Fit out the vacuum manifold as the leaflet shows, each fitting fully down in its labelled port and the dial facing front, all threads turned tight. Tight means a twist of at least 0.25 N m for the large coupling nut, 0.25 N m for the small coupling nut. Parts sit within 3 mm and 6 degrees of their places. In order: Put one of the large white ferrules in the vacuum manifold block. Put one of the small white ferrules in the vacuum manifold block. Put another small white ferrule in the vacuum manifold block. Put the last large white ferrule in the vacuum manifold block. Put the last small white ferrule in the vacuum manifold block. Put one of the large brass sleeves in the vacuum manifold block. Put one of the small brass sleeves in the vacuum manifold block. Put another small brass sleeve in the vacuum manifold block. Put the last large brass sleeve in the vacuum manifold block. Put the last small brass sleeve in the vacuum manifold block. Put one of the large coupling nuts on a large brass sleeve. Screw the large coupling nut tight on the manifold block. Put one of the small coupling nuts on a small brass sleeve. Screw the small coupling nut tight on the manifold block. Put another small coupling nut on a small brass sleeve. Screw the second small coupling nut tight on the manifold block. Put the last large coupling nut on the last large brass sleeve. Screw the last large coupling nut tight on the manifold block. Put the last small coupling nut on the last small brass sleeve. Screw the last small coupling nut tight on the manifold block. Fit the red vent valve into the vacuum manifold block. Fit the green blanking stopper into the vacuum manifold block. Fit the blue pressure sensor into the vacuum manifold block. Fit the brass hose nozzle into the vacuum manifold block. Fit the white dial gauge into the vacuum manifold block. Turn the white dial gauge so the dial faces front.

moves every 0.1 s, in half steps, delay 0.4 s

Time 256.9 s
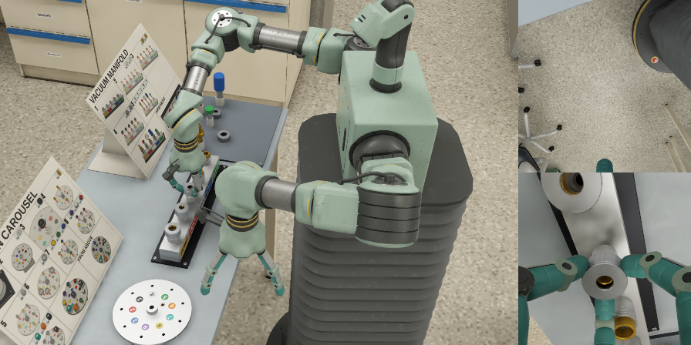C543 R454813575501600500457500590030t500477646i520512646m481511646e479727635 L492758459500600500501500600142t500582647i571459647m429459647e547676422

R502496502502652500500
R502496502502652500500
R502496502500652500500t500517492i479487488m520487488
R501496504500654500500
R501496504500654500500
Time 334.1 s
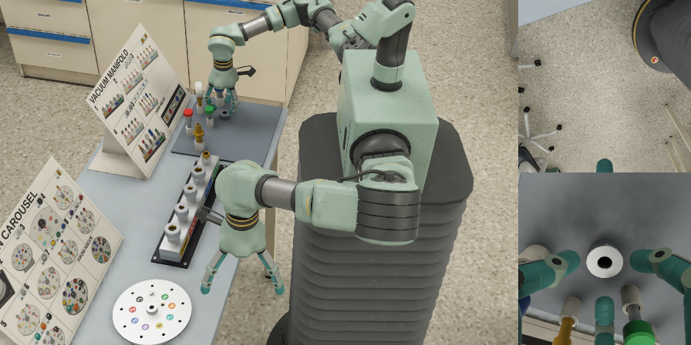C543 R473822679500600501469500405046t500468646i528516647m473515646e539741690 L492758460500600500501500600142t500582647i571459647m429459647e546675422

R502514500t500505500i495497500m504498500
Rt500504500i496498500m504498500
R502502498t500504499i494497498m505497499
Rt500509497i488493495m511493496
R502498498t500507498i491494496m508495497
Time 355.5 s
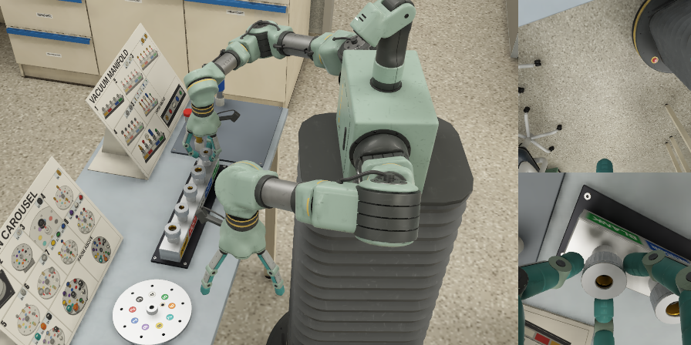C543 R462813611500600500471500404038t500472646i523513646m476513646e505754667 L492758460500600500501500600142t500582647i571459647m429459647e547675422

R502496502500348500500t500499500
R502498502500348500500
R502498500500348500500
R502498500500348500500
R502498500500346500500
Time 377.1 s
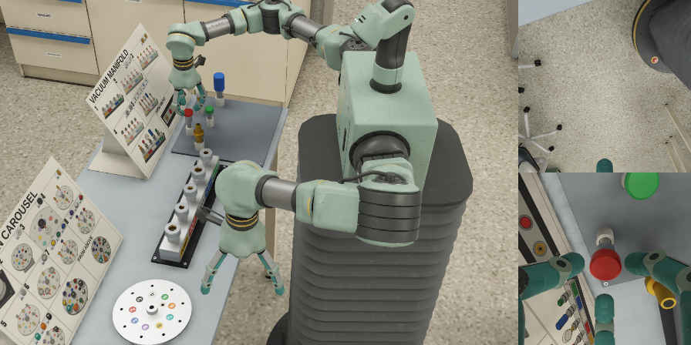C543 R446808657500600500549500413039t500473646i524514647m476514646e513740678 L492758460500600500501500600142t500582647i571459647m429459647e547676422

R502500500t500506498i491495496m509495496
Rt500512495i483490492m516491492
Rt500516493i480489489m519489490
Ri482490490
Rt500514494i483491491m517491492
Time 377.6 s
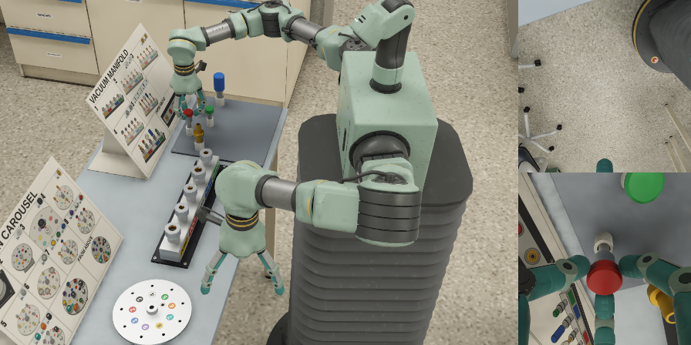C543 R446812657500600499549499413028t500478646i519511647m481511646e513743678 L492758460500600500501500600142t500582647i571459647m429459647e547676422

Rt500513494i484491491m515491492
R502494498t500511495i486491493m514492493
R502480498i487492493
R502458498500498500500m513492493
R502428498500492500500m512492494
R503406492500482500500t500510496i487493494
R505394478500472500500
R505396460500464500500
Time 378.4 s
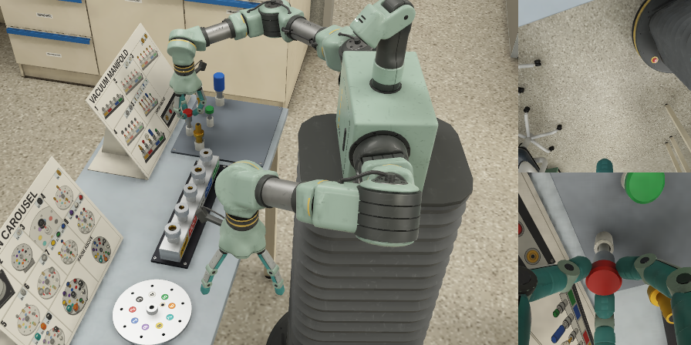C543 R446812657500600499549499413024t500479646i517510646m483510645e513742678 L492758460500600500501500600142t500582647i571459647m429459647e547676422

R506406438500458500500i488493494m512493494
R506422418500454500500i489493494m511493495
R508440400500452500500t500509496
R510454386500450500500
R509466376500450500500
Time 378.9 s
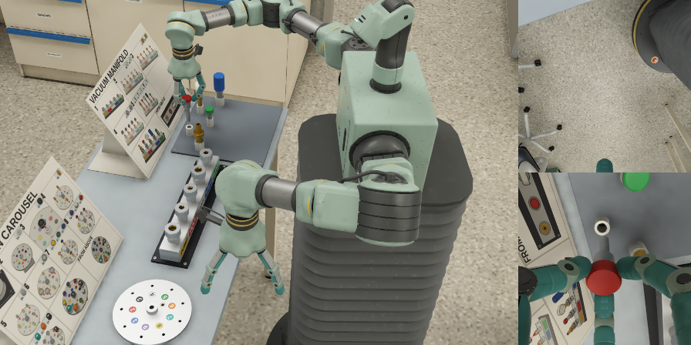C543 R446795655500600500560500420024t500479646i517510646m482510645e513734679 L492758460500600500501500600142t500582647i571459647m429459647e547676422

R510478372500450500500
R510486370500448500500
R510492370500448500500
R510494368500448500500i490493495m511494495
R510496370500448500500
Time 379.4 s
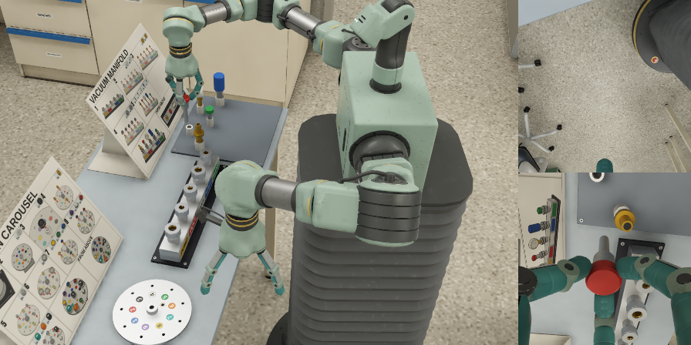C543 R447784638500600500580500440024t500479646i517510646m482510646e506728674 L492758460500600500501500600142t500582647i571459647m429459647e547676422

R510496370498448500500
R510496370498450500500
R510496368498448500500
R510496368500448502500m510493495
R510498370500448502500
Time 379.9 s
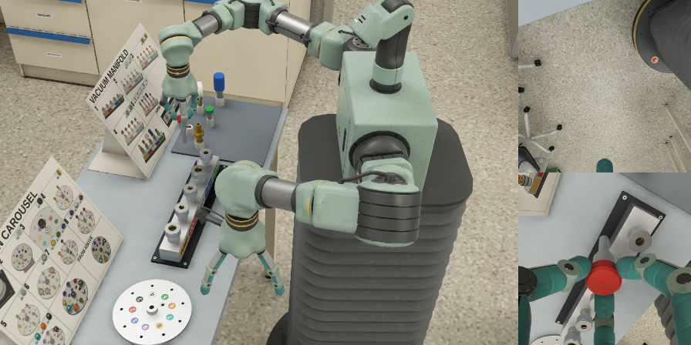C543 R448782612500600500596500472024t500479646i517510646m482510646e495727662 L492758460500600500501500600142t500582647i571459647m429459647e547676422

R510498370500450502500
R510500372500450500500
R509502376498450500500
R509508392498456500500
R509516412498464500500
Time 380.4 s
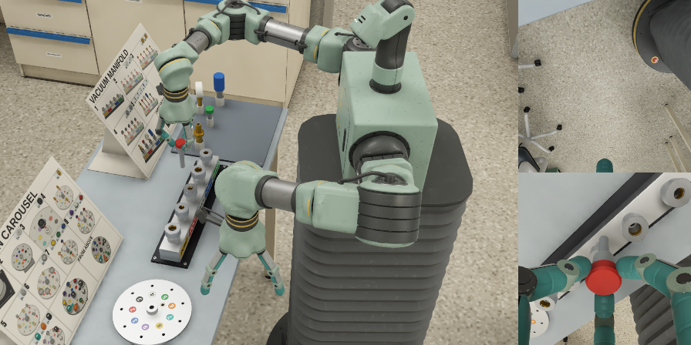C543 R449782583500600500599500511024t500479646i517509646m482510646e483726645 L492758460500600500501500600142t500582647i571459647m429459647e547676422

R507528444
R505534472500488502500
R503528492
hold
hold
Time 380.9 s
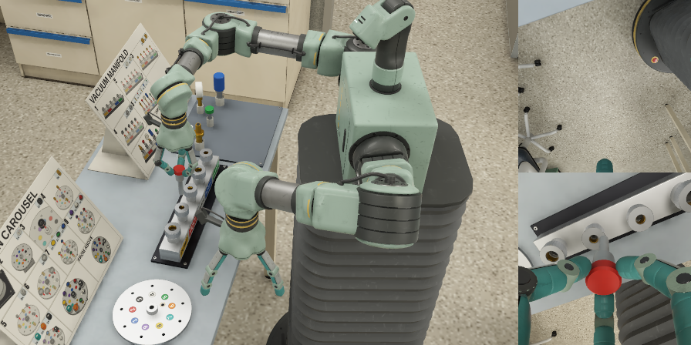C543 R450784560500600500591500541024t500479646i517509646m482510646e476725626 L492759459500600500501500600142t500582647i571459647m429459647e547676422

hold
hold
hold
hold
R503498504
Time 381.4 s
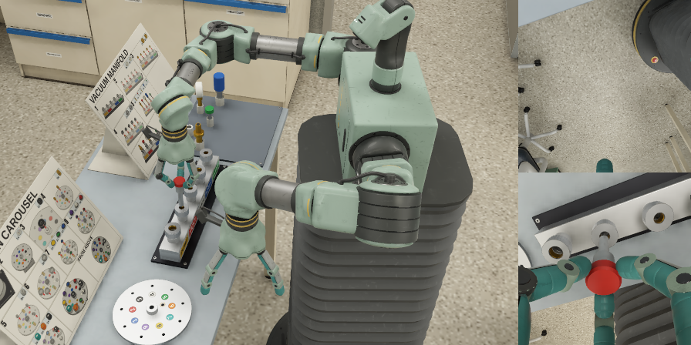C543 R450789556500600500589500546024t500479646i517509646m482510646e475728623 L492758460500600500501500600142t500582647i571459647m429459647e547676422

R503498506
hold
hold
hold
hold
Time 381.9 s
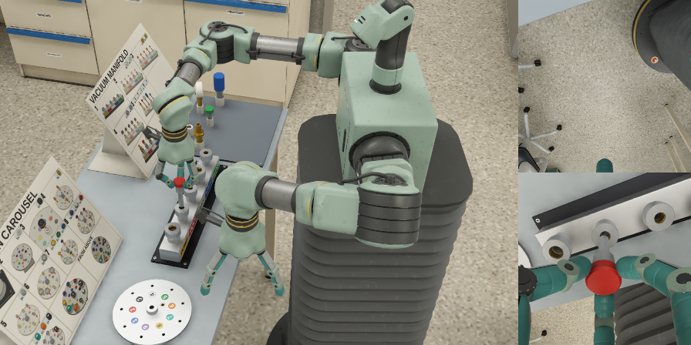C543 R450789556500600500589500546024t500479646i517509646m482510646e475728623 L492758459500600500501500600142t500582647i571459647m429459647e547676422

R504500502
R502504502
R501508504
R501510504
R502510502
R502510502
R502510502
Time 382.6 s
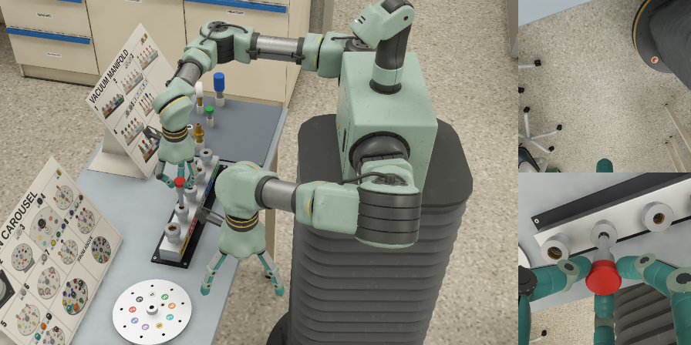C543 R450789557500600500589500546024t500479646i517509646m482510646e475728623 L492758459500600500501500600142t500582647i571459647m429459647e547676422

R502512502
R502512502
R502512502
R504512502
R504512502
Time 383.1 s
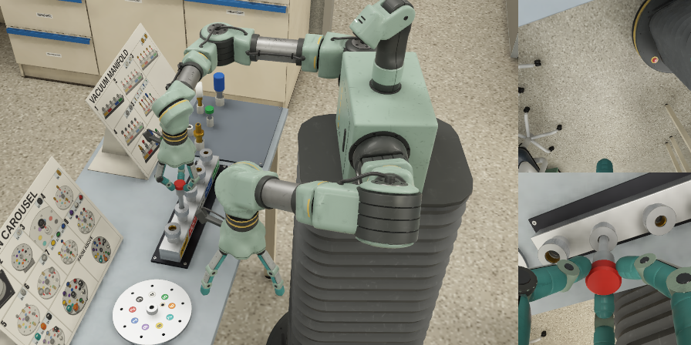C543 R450792557500600500589500546024t500479646i517509646m482510646e475730623 L492758459500600500501500600142t500582647i571459647m429459647e547676422

R504512502
R502510502
R502510502
R502510502
R504512502
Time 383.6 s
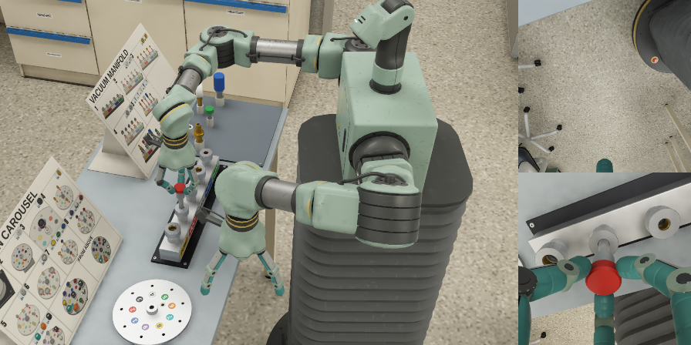C543 R450795557500600500589500546024t500479646i517509646m482510646e475732623 L492758459500600500501500600142t500582647i571459647m429459647e547676422

R504512500
R504512500
R502512502t500510495i491493495m509492495
R502512502
R502512502
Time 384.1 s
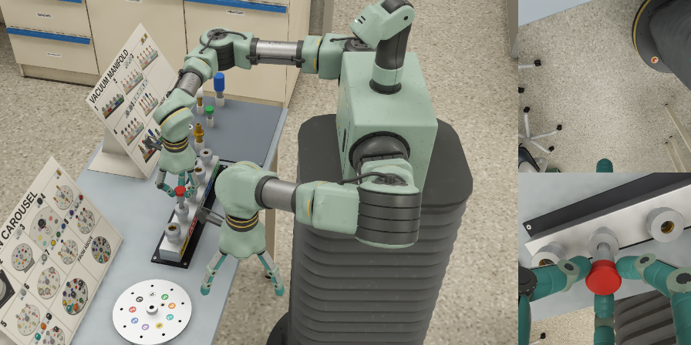C543 R450797557500600500589500546024t500479646i517509646m482510646e475734623 L492758459500600500501500600142t500582647i571459647m429459647e547676422

R502510502t500511495i489493495m511492494
R502510502t500513494i488492494m513491493
R502508502
R504506502
R504506502500500498500i487491493
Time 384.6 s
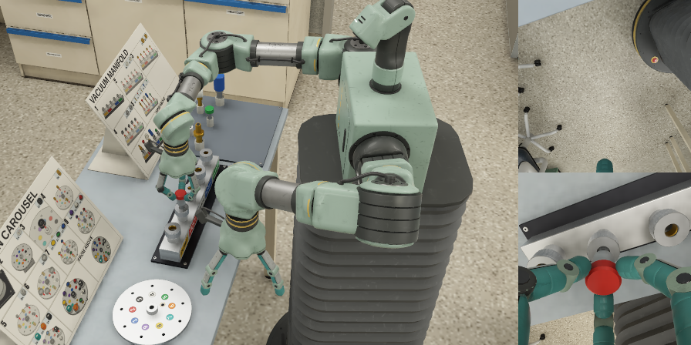C543 R450801557500600500589500546024t500479646i517509646m482509646e475736623 L492758459500600500501500600142t500582647i571459647m429459647e547676422

R502498502500500500500t500513494m513491493
hold
hold
hold
R504498502
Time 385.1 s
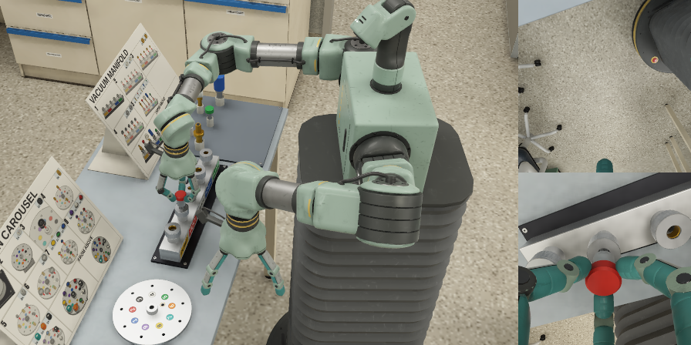C543 R450802557499600500589501546024t500479645i517509646m482509645e475736623 L492758459500600500501500600142t500582647i571459647m429459647e547676422

hold
R504498502500500498500t500508496i492494496m508494496
Rt500501500i499499500m502499500
Rt500499500i501501500m499501500
Rt500498500i502501500m498501500
Rt500498500i502501500m498501500
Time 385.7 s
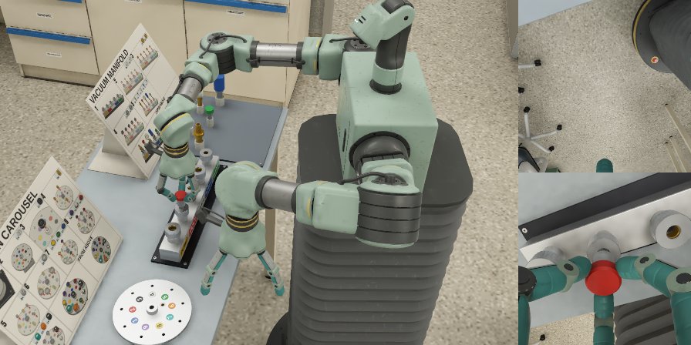C543 R450801557499600500589501546024t500479645i517509646m482509645e475736623 L492758459500600500501500600142t500582647i571459647m429459647e547676422

hold
Rt500499500
Ri502502500m498501500
hold
Rm499501500
R502490502
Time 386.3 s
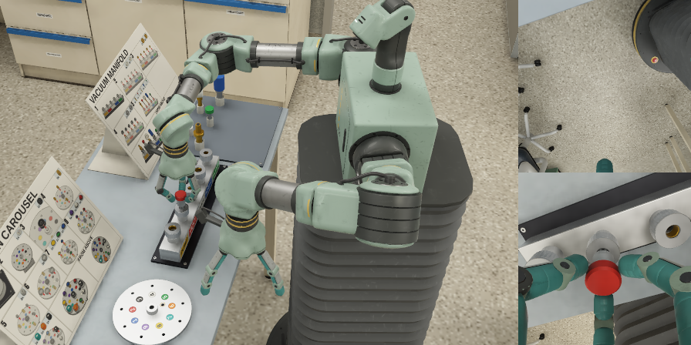C543 R450802557501600500589499546030t500476646i520511646m480511646e475736622 L492758459500600500501500600142t500582647i571459647m429459647e547676422

R502476502t500499500i501501500m499501500
R503462510500502500500
R506458533500506500500t500499501m499501501
R509462562500510500500t500499501i501500501m499501501
R512468596498516500500
R513476623498518500500
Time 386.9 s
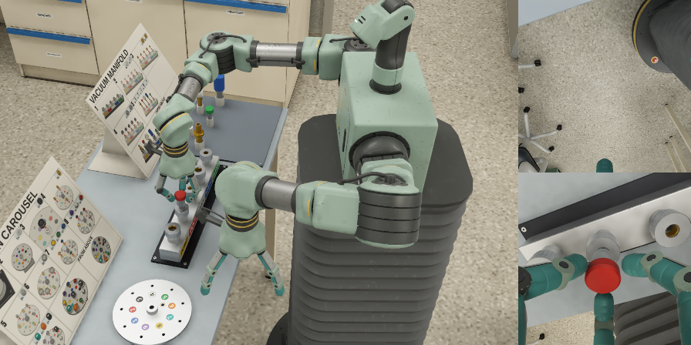C543 R450801557500600500589500546033t500475646i522513646m478512646e475736622 L492758459500600500501500600142t500582647i571459647m429459647e547676422

R515484639500522500500
R516490647500522500500
R518494649500522500500
R518496649500522500500
R518496649500522500500
